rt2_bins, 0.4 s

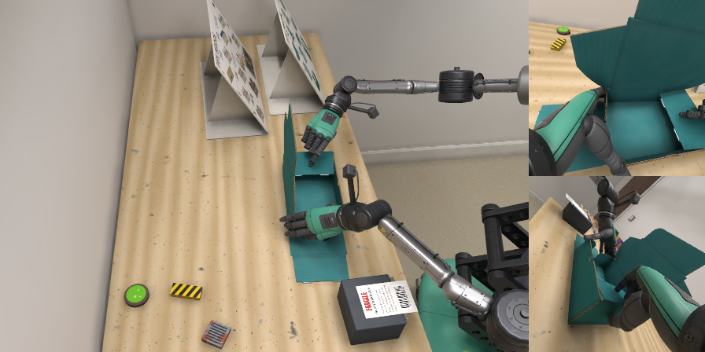R 671 -33 67, 27 41 -87, 10 89 45, 28, tips 9 16 124, 15 74 125, 7 44 70, -10 41 62, -21 39 57. L 634 135 53, 11 -71 -70, -89 -39 25, 96, tips 3 31 112, 22 -137 104, 4 -132 119, -16 -136 106, -28 -104 102. Base. Camera 608 916 1001, 14 -67 -73, -97 -23 2

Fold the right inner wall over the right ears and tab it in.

0 129 127 136 148 122 118 162 128 124 128 128 132 128 128 128 128 128 128 128 128 128 128 128 128 128 128 128 128 0 128 128 128 128 128 128 128 128 128 128 128 128 128 128 128 128 128 128
